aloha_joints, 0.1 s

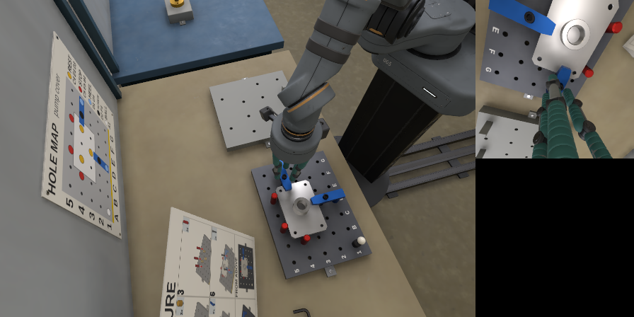R joints 20 -34 33 116 -9 35 -130, 533 32 943, 1 0 -100, 70 72 0, 29. Torso joints 824. Base. Camera 792 233 1606, -24 -41 -88, -82 57 -4
[0.344, -0.599, 0.582, 2.033, -0.156, 0.604, -2.267, 0.23, 0.824, 0.000, 0.000, 0.000]

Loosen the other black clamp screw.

[0.343, -0.597, 0.580, 2.030, -0.157, 0.608, -2.266, 0.23, 0.824, 0.000, 0.000, 0.000]
